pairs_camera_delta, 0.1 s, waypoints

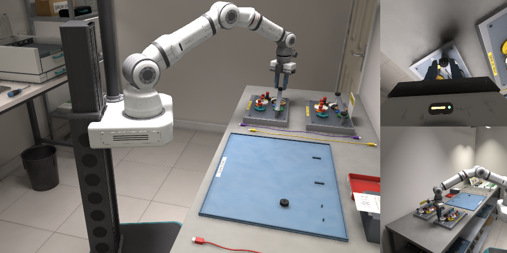R 435 -192 1654, 0 91 41, 73 28 -62, 31. Base. Camera 615, 0 -91 -42

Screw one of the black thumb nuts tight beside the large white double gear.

position x=+0 y=+0 z=+0 rotation rx=+0.3 ry=-44.3 rz=-20.4 | base forward=+1 left=+0 turn_left=+0.0
